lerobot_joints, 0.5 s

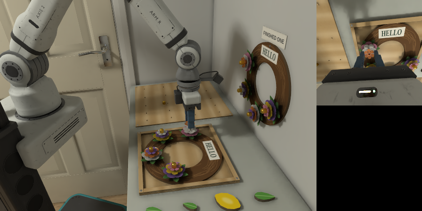R joints 79 37 107 0 35 -13, 157 -513 64, 0 -1 -100, -91 -42 0, 29. Torso joints 526. Base. Camera -473 -663 499, 81 33 -50, 33 -94 -8
{"j1.pos": 79.2, "j2.pos": 37.5, "j3.pos": 106.7, "j4.pos": -0.3, "j5.pos": 35.4, "j6.pos": -13.5, "grip.pos": 26, "t1.pos": 525.7, "forward.pos": 0.0, "left.pos": 0.0, "turn_left.pos": 0.0}

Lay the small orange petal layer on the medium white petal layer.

{"j1.pos": 79.2, "j2.pos": 39.3, "j3.pos": 106.8, "j4.pos": -0.4, "j5.pos": 33.6, "j6.pos": -13.5, "grip.pos": 25, "t1.pos": 525.7, "forward.pos": 0.1, "left.pos": 0.0, "turn_left.pos": 0.0}
